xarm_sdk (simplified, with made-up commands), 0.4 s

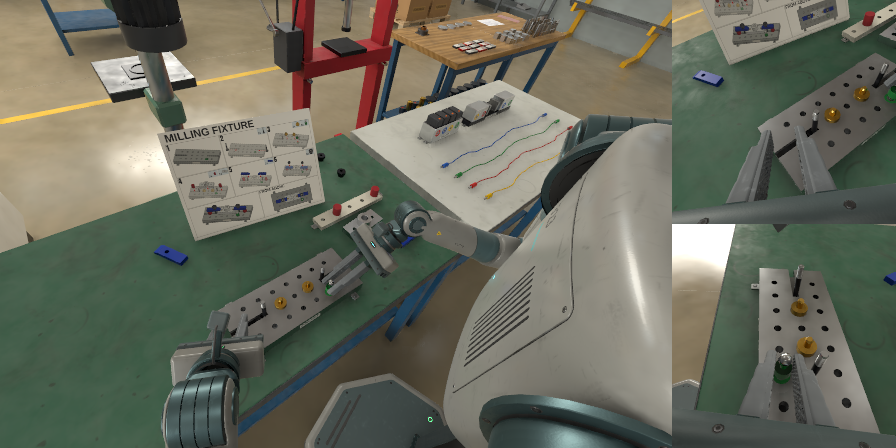R 386 -109 922, 38 66 -65, 87 -50 0, 21. L 479 113 992, 48 -54 -69, -75 -66 0, 28. Camera 220 255 1603, 29 -60 -75, -84 -54 10
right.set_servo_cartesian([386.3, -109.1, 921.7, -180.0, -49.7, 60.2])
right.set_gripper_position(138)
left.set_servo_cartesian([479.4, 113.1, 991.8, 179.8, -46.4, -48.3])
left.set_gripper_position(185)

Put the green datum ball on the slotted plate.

right.set_servo_cartesian([386.4, -109.2, 917.7, -180.0, -49.7, 60.2])
right.set_gripper_position(0)
left.set_servo_cartesian([479.6, 113.0, 991.8, 179.9, -46.4, -48.3])
